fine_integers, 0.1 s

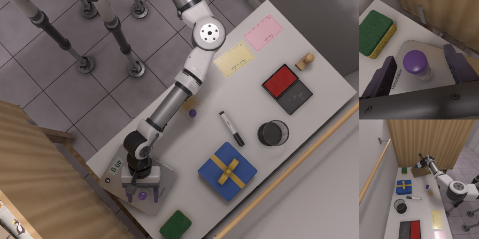R 275 -767 80, 4 -73 -68, -100 -5 -1, 70. Camera 381 -625 1322, 0 9 -100, 100 4 0
27476,-76734,7977,17847,-17091,7782,6967

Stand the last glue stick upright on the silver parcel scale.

27558,-74332,10976,17842,-17088,7791,6968
